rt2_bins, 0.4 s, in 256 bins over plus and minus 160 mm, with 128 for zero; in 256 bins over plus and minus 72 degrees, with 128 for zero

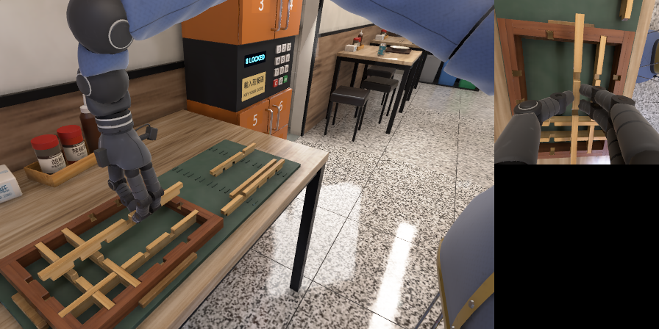R 737 21 97, -8 -1 -100, -98 16 8, 6, tips 0 -15 175, 15 12 178, -15 13 178. Base. Camera 344 367 489, 34 -79 -50, -91 -42 4

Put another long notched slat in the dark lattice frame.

0 129 131 118 128 128 128 255 128 128 128 128 128 128 128 128 128 128 128 128
